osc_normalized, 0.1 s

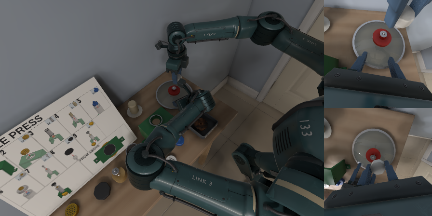R 566 -10 887, -1 0 -100, 35 -94 0, 37. L 506 28 812, 64 -20 -74, -30 -95 0, 60. Base. Camera 200 394 1446, 44 -36 -82, -71 -70 -8

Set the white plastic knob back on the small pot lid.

[0.005, 0.015, -0.051, 0.000, -0.005, 0.040, 0.99, 0.005, 0.000, -0.024, 0.000, 0.000, 0.000, -0.09, 0.000, 0.000, 0.000]
